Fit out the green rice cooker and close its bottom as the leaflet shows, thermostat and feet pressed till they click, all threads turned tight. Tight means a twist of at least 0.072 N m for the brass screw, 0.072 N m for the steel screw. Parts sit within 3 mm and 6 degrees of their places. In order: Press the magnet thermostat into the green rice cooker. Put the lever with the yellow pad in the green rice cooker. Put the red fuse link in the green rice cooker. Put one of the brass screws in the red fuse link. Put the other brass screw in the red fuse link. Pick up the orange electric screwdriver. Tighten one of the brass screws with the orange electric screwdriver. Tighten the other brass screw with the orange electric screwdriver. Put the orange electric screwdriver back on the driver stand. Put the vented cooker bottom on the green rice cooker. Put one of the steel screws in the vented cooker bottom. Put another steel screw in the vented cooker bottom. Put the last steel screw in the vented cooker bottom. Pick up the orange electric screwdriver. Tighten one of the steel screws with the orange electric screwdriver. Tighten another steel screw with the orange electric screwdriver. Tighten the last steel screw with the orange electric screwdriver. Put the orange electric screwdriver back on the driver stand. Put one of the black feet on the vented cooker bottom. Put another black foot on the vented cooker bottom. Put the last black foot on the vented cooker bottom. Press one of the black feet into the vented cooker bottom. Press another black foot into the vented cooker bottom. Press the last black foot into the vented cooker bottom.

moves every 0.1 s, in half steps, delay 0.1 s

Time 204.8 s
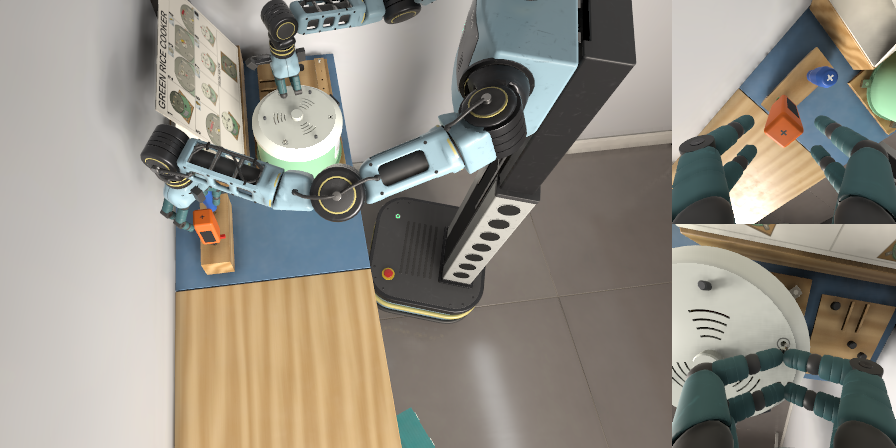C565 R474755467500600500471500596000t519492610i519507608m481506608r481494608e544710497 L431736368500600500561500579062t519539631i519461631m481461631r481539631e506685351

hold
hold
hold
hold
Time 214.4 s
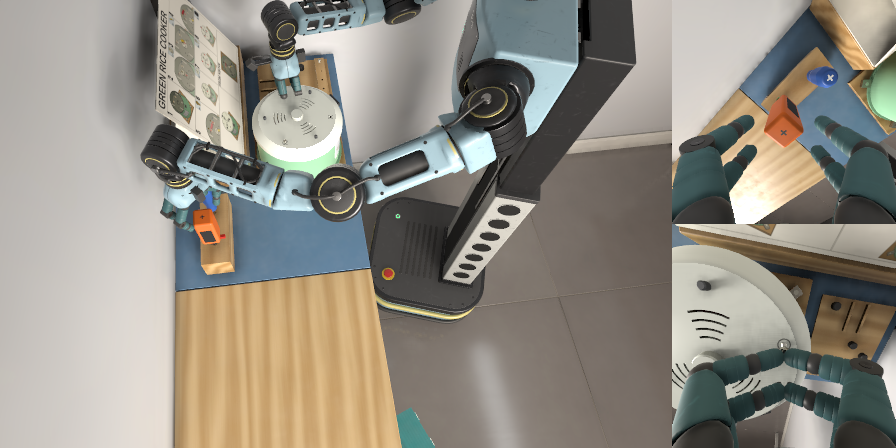C565 R474756466500600500471500596000t519493609i519508609m481506608r481494608e544711497 L431736368500600500561500579062t519539631i519461631m481461631r481539631e506685351

hold
R502504501
R502504501
R502504501
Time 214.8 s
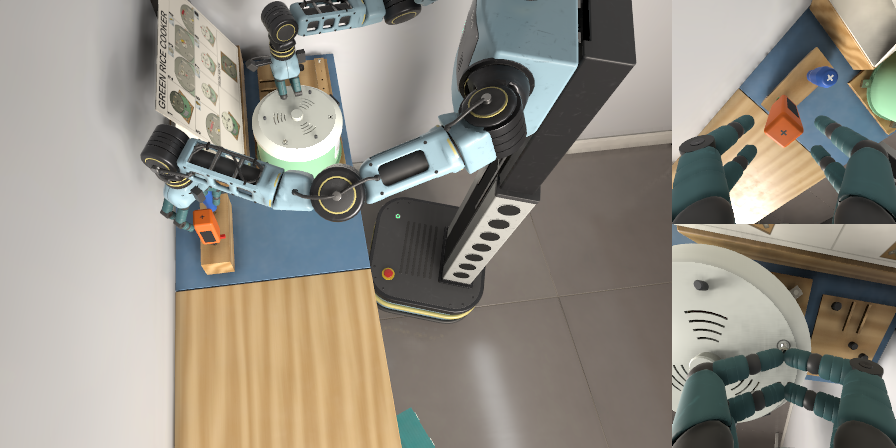C565 R474756466500600500471500596000t519493609i519508609m481506608r481494608e544711497 L431736368500600500561500579062t519539631i519461631m481461631r481539631e506685351

R503504502
hold
R503504502
hold
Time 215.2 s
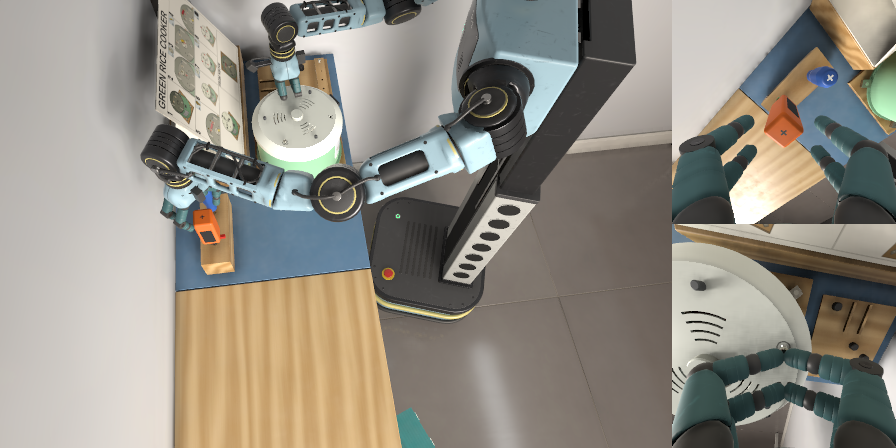C565 R474757467500600500471500596000t519493609i519508609m481506608r481494608e544711497 L431736368500600500561500579062t519539631i519461631m481461631r481539631e506685351

R504504501
R503504500
hold
hold
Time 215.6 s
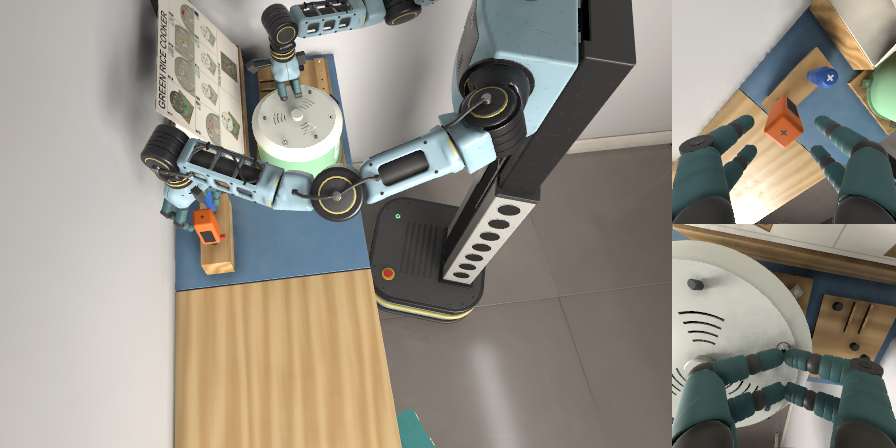C565 R474758466500600500471500596000t519493609i519508609m481506608r481494608e544711497 L431736368500600500561500579062t519539631i519461631m481461631r481539631e506685351

Rt500503498i500495497
hold
hold
hold
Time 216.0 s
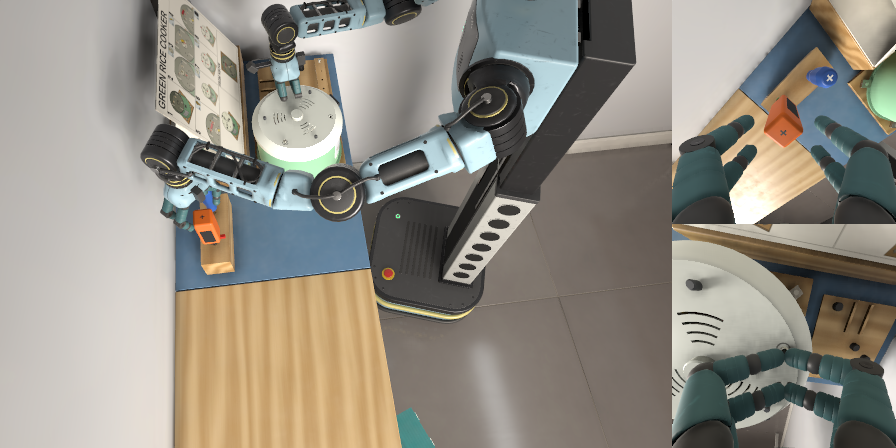C565 R474758467500600500471500596000t519493609i519508610m481506608r481494608e544711497 L431736369500600500561500579062t519539631i519461631m481461631r481539631e506685351

Rt500501499i500497498m500499499r500501499
Rt500499500i500500499m500501500r500501500
Rt500498500i500502500m500502500r500498500
Rt500495500i500505500m500504500r500495500
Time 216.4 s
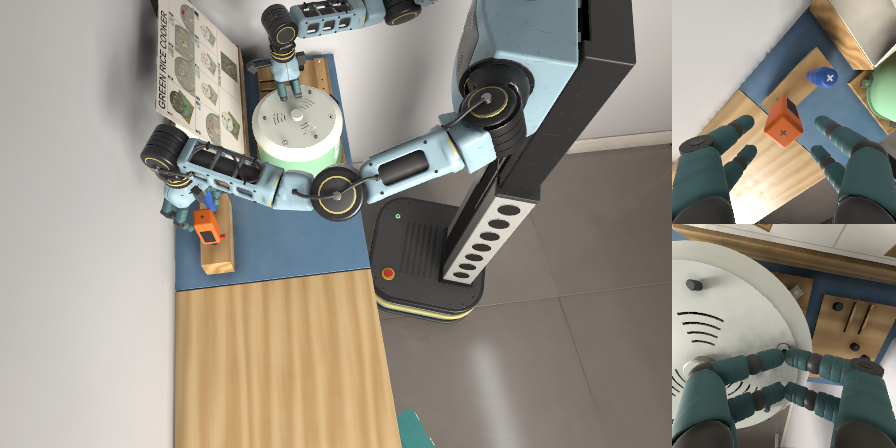C565 R474758467500600500471500596000t519493609i519508609m481507608r481494608e544711497 L431736369500600500561500579062t519539631i519461631m481461631r481539631e506685351

Rt500493500i500507500m500506500r500493500
Ri500505500
Rr500496501
Rm500502501
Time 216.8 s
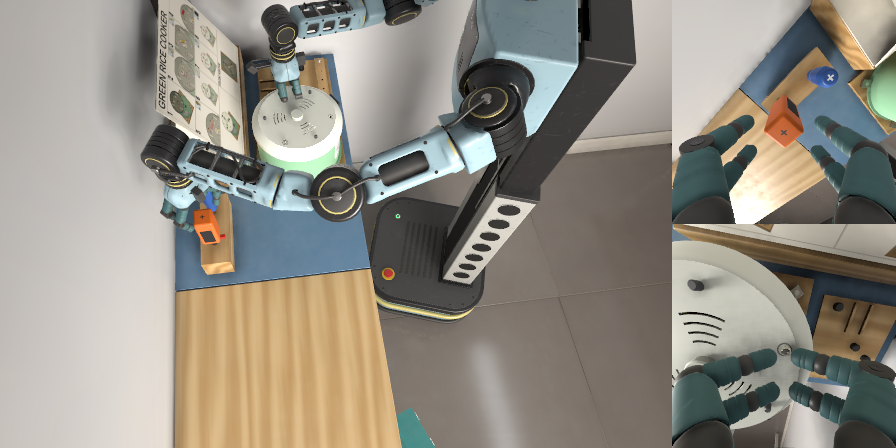C565 R474758466500600500471500596012t519486609i519514610m481513608r481488609e544711497 L431736368500600500561500579062t519539631i519461631m481461631r481539631e506685351

hold
Rr500499500
Rm500501500
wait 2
R503480502
R504464505500498500500
R508456516500486500500
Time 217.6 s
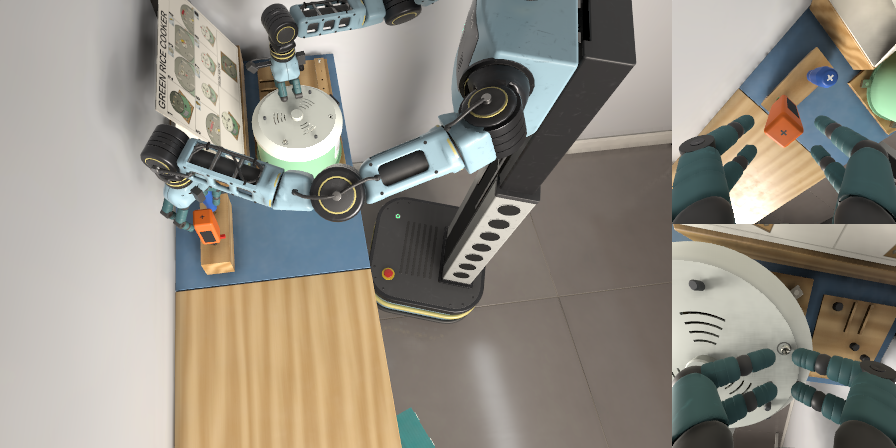C565 R474757466500600500471500596013t519485609i519515610m481515609r481486609e544711497 L431736368500600500561500579062t519539631i519461631m481461631r481539631e506685351

R514462528500472500500r500499500
R517478537500460500500
R520492544500452500500
R520502547500448500500
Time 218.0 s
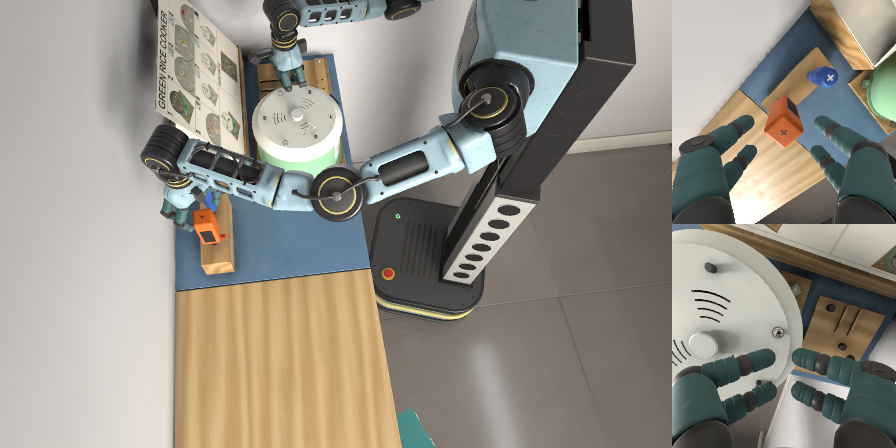C565 R475752470500600500457500590013t519485609i519515610m481515609r481485609e544710500 L431736368500600500561500579062t519539631i519461631m481461631r481539631e506685351

R522506548500448500500m500501500
R522512551500448500500
R525520555500448500500
R526530563500448500500
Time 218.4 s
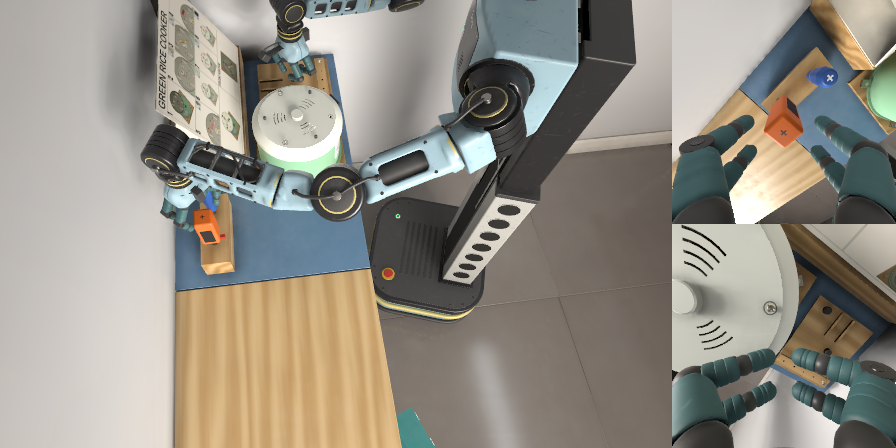C565 R478753478500600500433500574013t519485609i519515610m481515609r481485609e547711507 L431736368500600500561500579062t519539631i519461631m481461631r481539631e506685351

R530542571500448500500t500499500i500501500
R533556581500448500500
R533562583500450500500
R526548566500462500500
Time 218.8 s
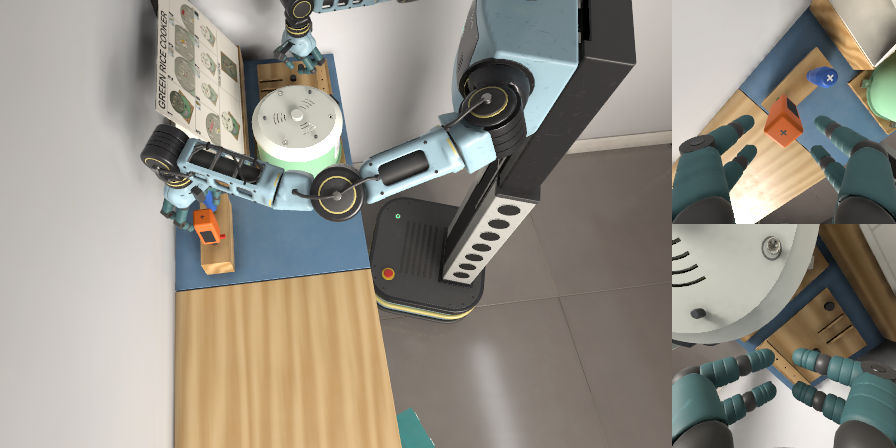C565 R482760489500600500415500553015t519484609i519515610m481515609r481485609e553712516 L431736368500600500561500579062t519539631i519461631m481461631r481539631e506685351

R516528539
hold
hold
hold
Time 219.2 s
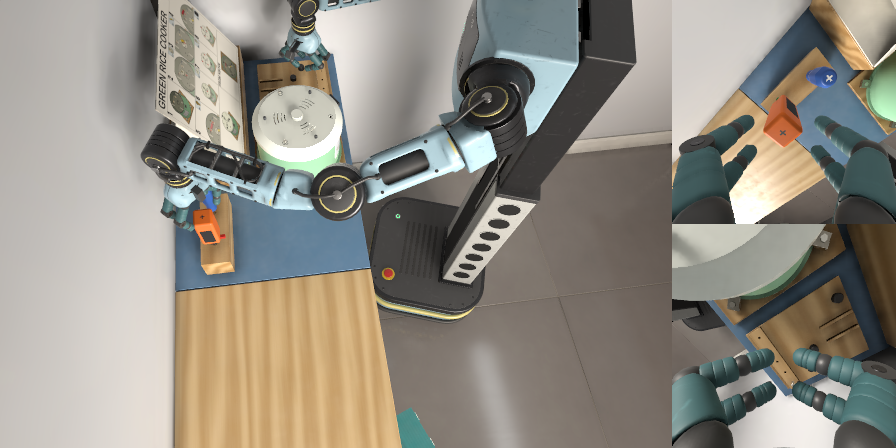C565 R485765495500600500409500541015t519484609i519516610m481515609r481485609e558712521 L431736369500600500561500579062t519539631i519461631m481461631r481539631e506685351

hold
hold
Re498512482
Re503528458
R501498498e509542437
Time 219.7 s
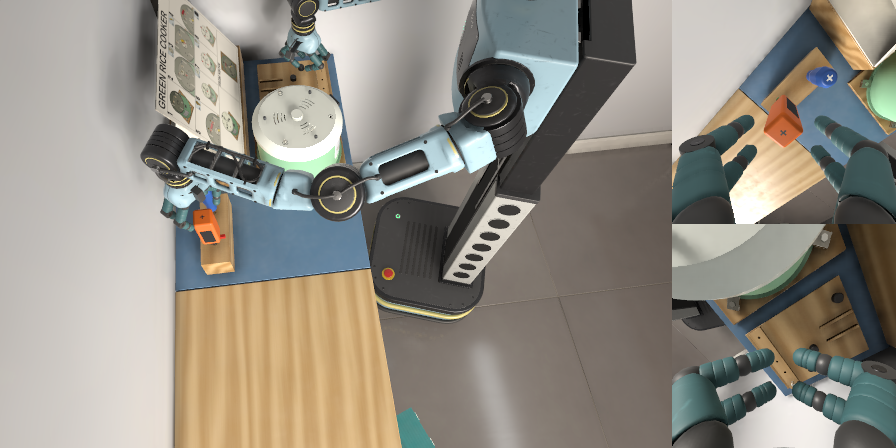C565 R485765495500600500409500541015t519484609i519516610m481515609r481485609e558712520 L431736369500600500561500579062t519539631i519461631m481461631r481539631e506685351

Re510548418
Re510550404
R506502502e506534423
hold
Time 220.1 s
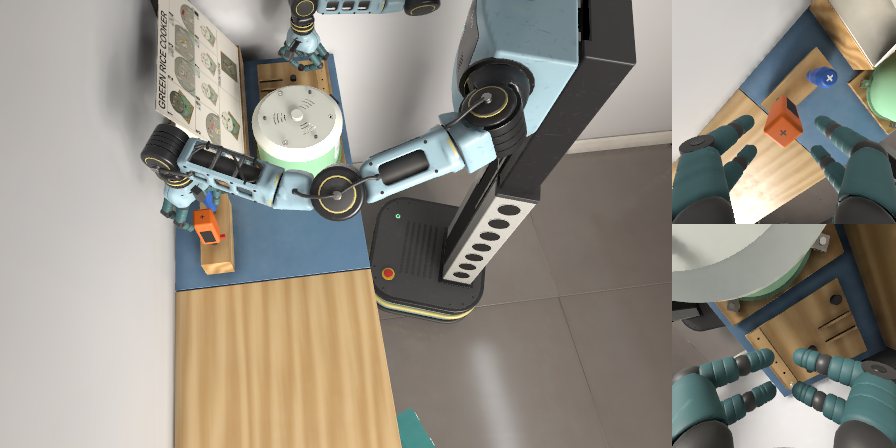C565 R484764495499600499409500541015t519484609i519516610m481516609r481485609e560719510 L431736369500600500561500579062t519539631i519461631m481461631r481539631e506685351

hold
hold
hold
hold
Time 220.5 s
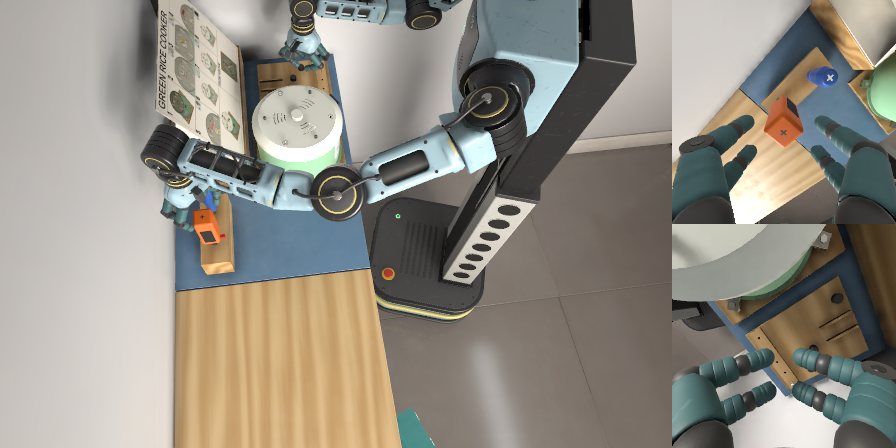C565 R485765495500600500409500541015t519484609i519516610m481516609r481485609e560721505 L431736368500600500561500579062t519539631i519461631m481461631r481539631e506685351

hold
R507508510500494500500
R512518524500488500500
R519536546500476500500
R526550563500466500500
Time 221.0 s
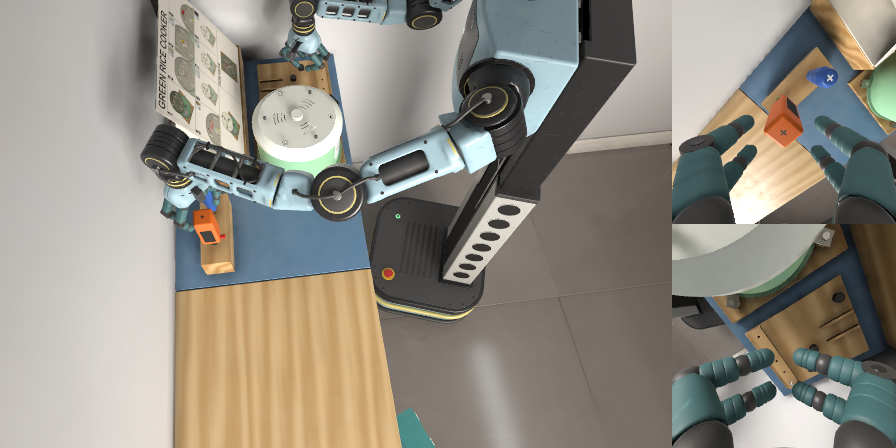C565 R485766496500600500408500539015t519484609i519516610m481516609r481485609e561721505 L431736368500600500561500579062t519539631i519461631m481461631r481539631e506685351

R531562577500458500500
R535568585500454500500
R534572589500452500500
R534572589500452500500
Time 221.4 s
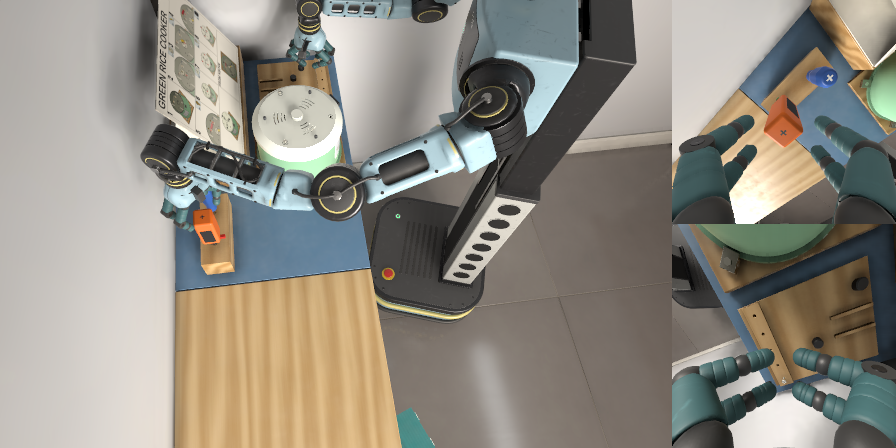C565 R489775507500600500402500520015t519484609i519516610m481516609r481485609e566721512 L431736369500600500561500579062t519539631i519461631m481461631r481539631e506685351

R533578583500454500500
R530580574500460500500
R522574551502472501500
R513564529502484501500
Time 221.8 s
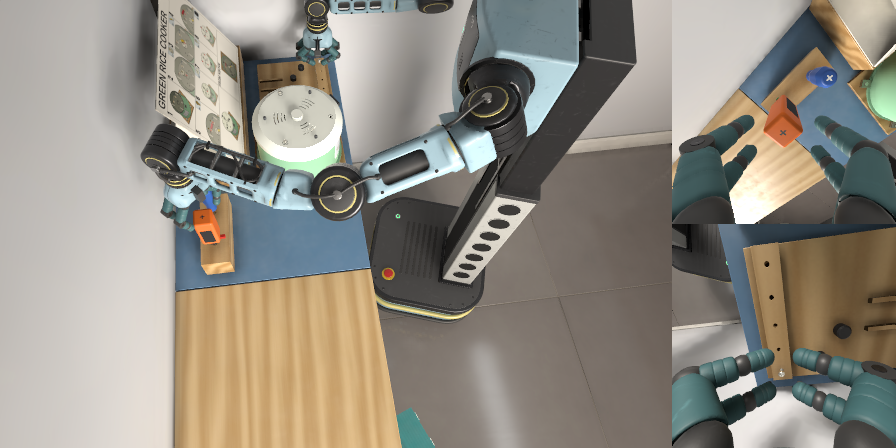C565 R494787520501600500400501494015t519484609i519516610m481516609r481485609e569720518 L431736369500600500561500579062t519539631i519461631m481461631r481539631e506685351

R508542513
hold
hold
hold
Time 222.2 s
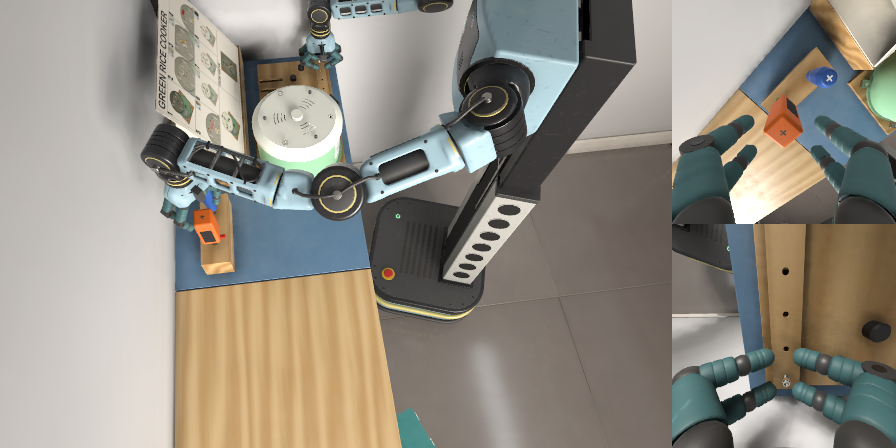C565 R495795524500600500401501487015t519484609i519516610m481516609r481485609e569720517 L431736369500600500561500579062t519539631i519461631m481461631r481539631e506685351

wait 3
R501498498
R500498497
hold
hold
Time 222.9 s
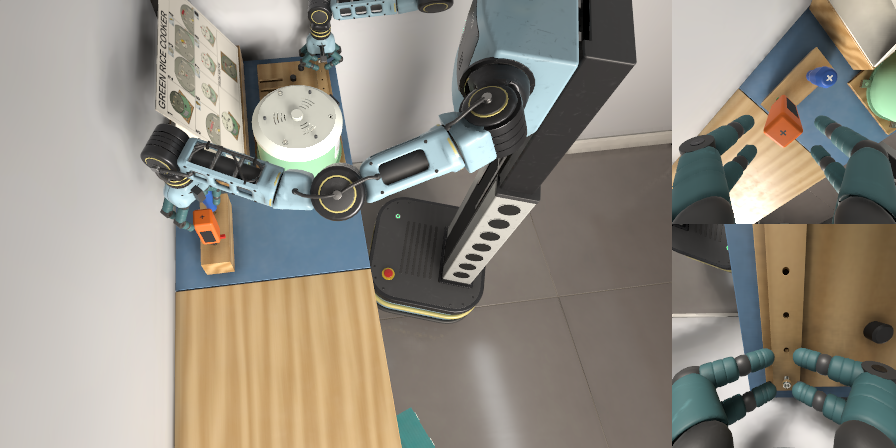C565 R495796524500600500401500488015t519484609i519516610m481516609r481485609e569720517 L431736369500600500561500579062t519539631i519461631m481461631r481539631e506685351

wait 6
R501500498
hold
hold
hold
hold
R502498501
hold
hold
hold
hold
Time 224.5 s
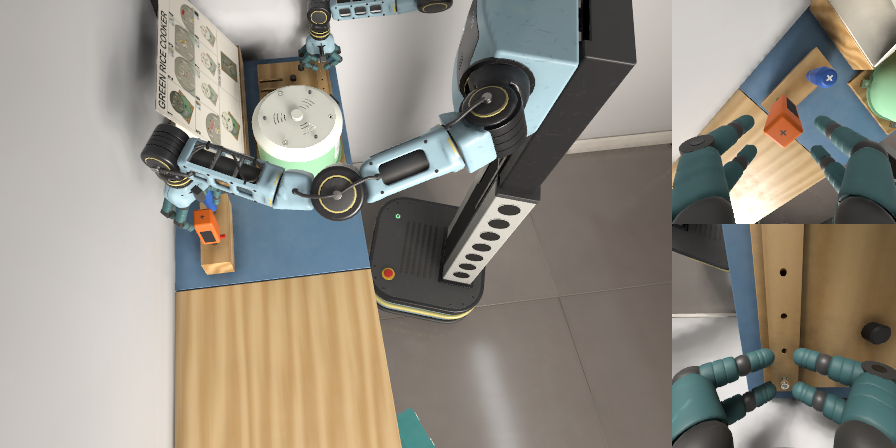C565 R495796524500600500401500488015t519484609i519516610m481516609r481485609e569720517 L431736369500600500561500579062t519539631i519461631m481461631r481539631e506685351

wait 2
Rt500505500i500494499m500495500r500505500
hold
Rt500505500m500495500r500505500
Rt500505500i500495500m500495500r500505500
Rt500505500i500495500m500495500r500505500
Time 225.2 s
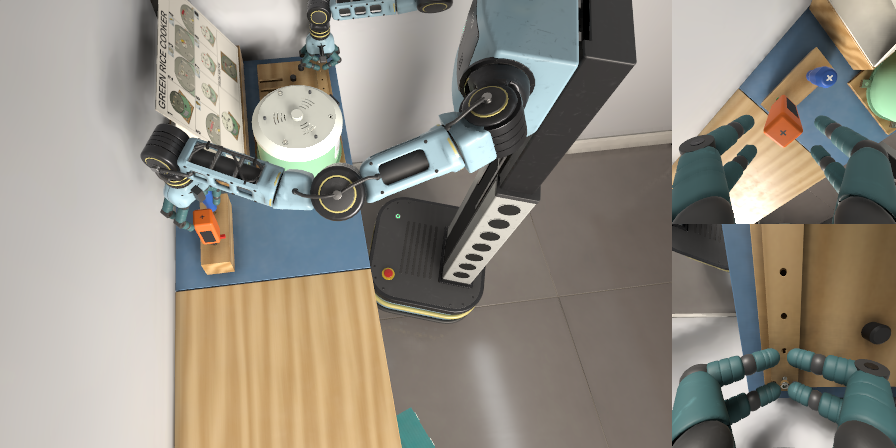C565 R495796524500600500401500488004t519489609i519510609m481511609r481490609e569720517 L431736369500600500561500579062t519539631i519461631m481461631r481539631e506685351

Rt500505500i500495500m500495500r500505500
Rt500501500i500499500m500499500r500501500
Rt500501498i500498498m500497498r500503498
R503500500t500501498m500498498r500502498
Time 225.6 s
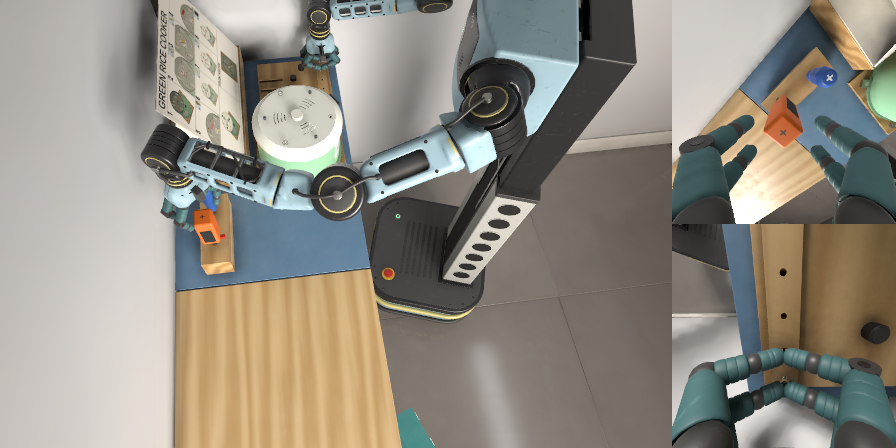C565 R495796524500600500401500488000t519493610i519507609m481508610r481492610e569720517 L431736369500600500561500579062t519539631i519461631m481461631r481539631e506685351

Rt500502498i500497497m500497497r500503497
Rt500501499i500499499m500498498r500502498
Ri500499499
hold
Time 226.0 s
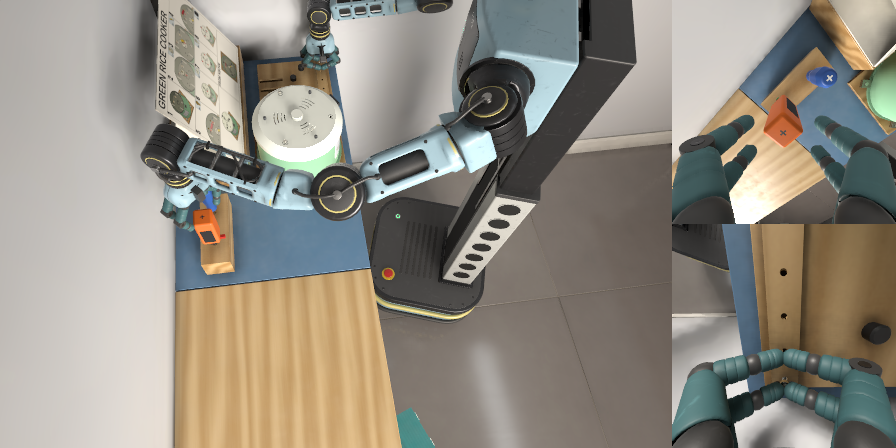C565 R495796524500600500401500488000t519493608i519506608m481508609r481492609e569720517 L431736369500600500561500579062t519539631i519461631m481461631r481539631e506685351

hold
R503492500
R503482500
R501462498
R503446492
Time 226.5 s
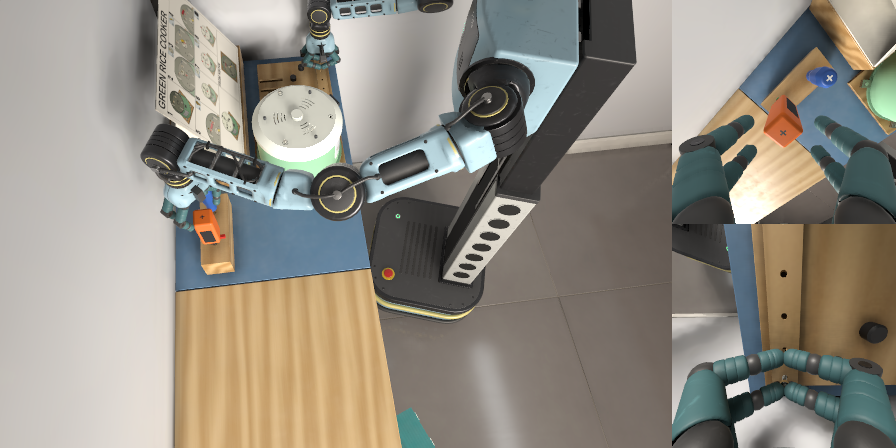C565 R495794523500600500401500488000t519493608i519507608m481508609r481492609e569720517 L431736369500600500561500579062t519539631i519461631m481461631r481539631e506685351

R504430464500502500500
R509420433500506500500
R510416404500508500500
R511414389498510499500
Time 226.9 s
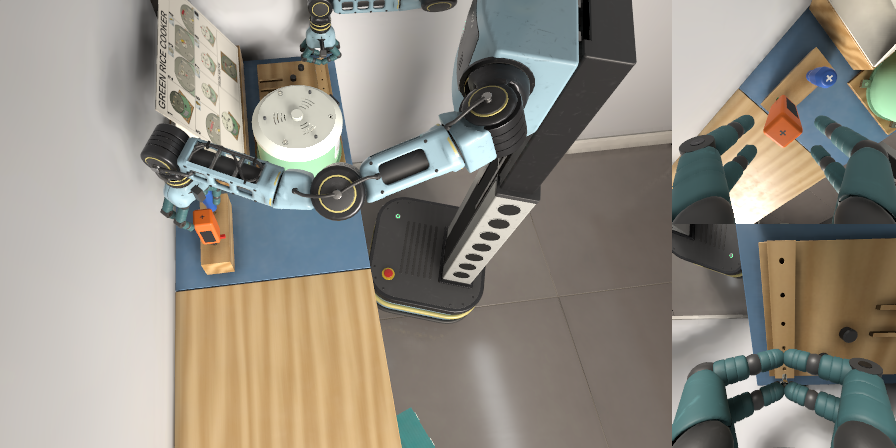C565 R495784518500600501401500489000t519493608i519507608m481508609r481492609e572720519 L431736369500600500561500579062t519539631i519461631m481461631r481539631e506685351

R511414382498510499500
R512414381498510499500
R511414379498510499500
R511414379498510499500
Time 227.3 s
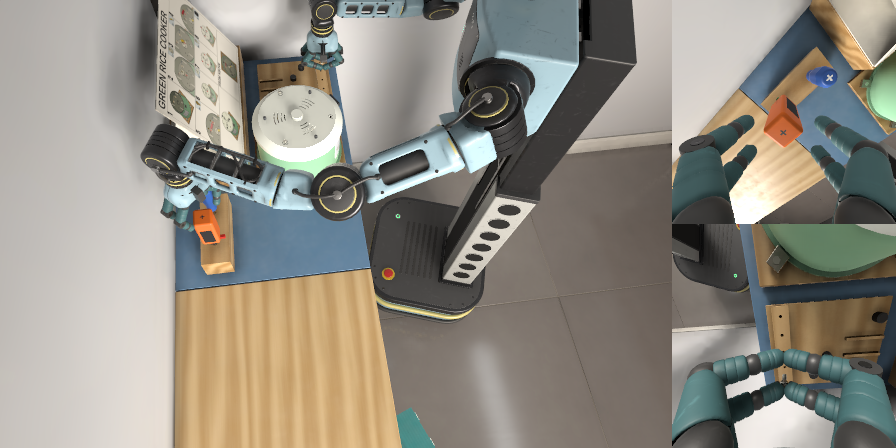C565 R497770499500600500400500494000t519493608i519507608m481508609r481492609e572723514 L431736369500600500561500579062t519539631i519461631m481461631r481539631e506685351

R512418378500510500500
R513424373500510500500
R513434369498512499500
R513444363498512499500e449492451
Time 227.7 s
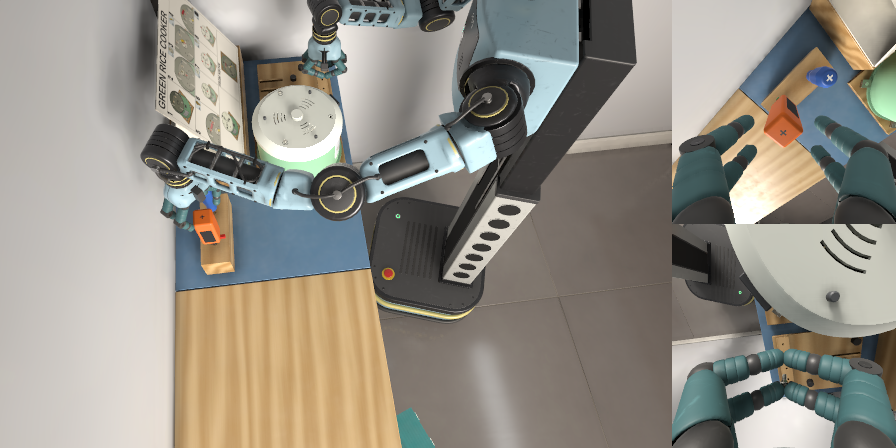C565 R498758480500600501400500500000t519493608i519507608m481508609r481492609e569724506 L431736369500600500561500579062t519539631i519461631m481461631r481539631e506685351

R512456361498514499500e444484462
R513470359500514500500e444480462
R514482362500516500500e454484444
R512494371498514499500
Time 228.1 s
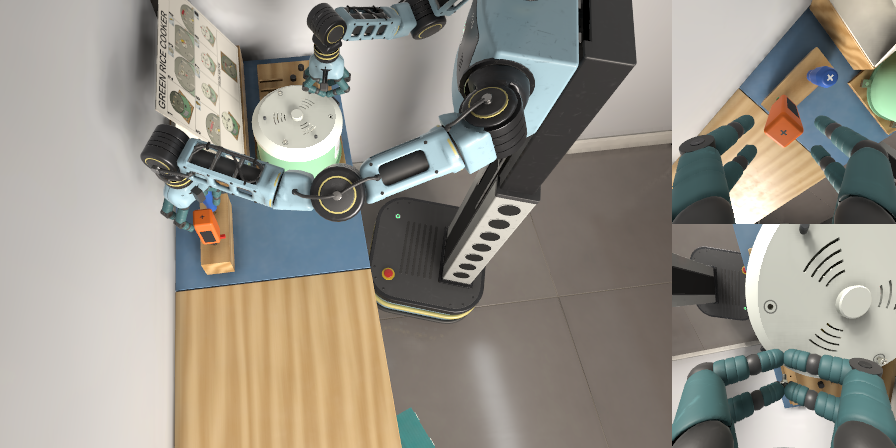C565 R500751458500600501400500507000t519493608i519507608m481508609r481492609e561723499 L431736368500600500561500579062t519539631i519461631m481461631r481539631e506685351

R512512402498510499500
R507528439497506500500
R506528472
hold
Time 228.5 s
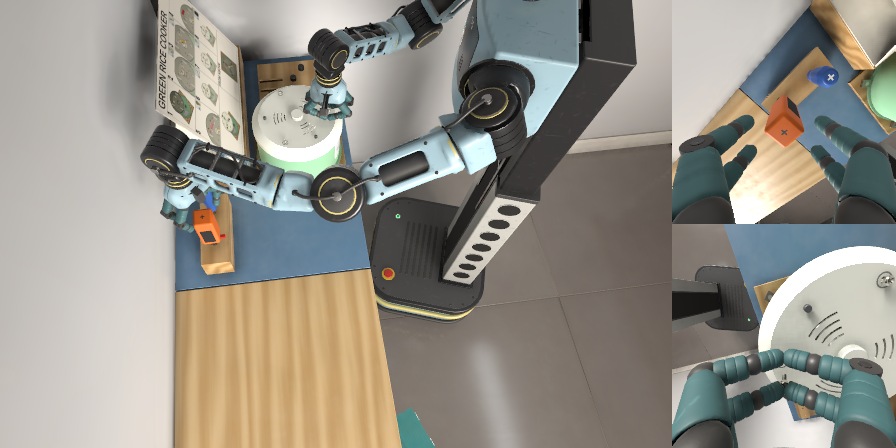C565 R501753443501600501401500513000t519493608i519507608m481508609r481492609e557722490 L431736368500600500561500579062t519539631i519461631m481461631r481539631e506685351

hold
hold
hold
hold
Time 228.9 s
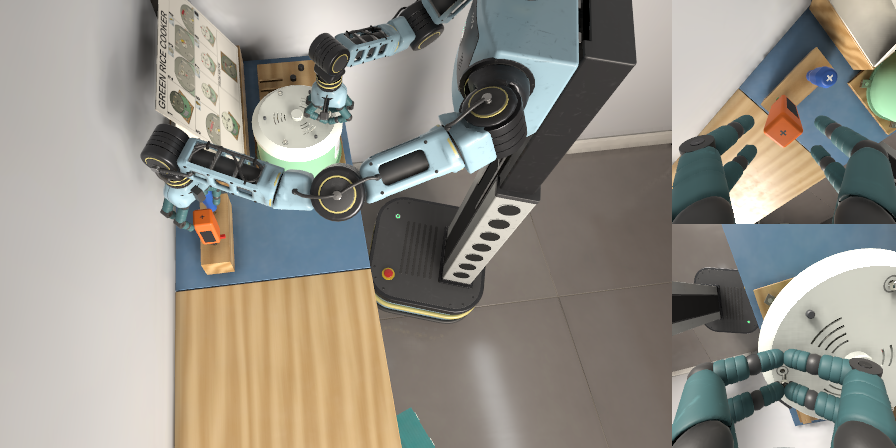C565 R501755442500600500401500513000t519493608i519507608m481508609r481492609e558722489 L431736369500600500561500579062t519539631i519461631m481461631r481539631e506685351

hold
hold
R503500502
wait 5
R503500502
hold
hold
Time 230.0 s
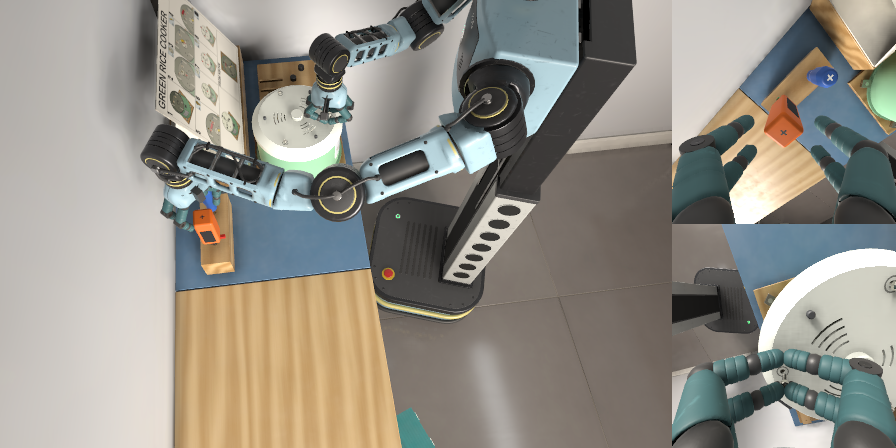C565 R501755442500600500401500513000t519493608i519507608m481508609r481492609e558722489 L431736368500600500561500579062t519539631i519461631m481461631r481539631e506685351

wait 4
R504498501
R507498500
hold
hold
hold
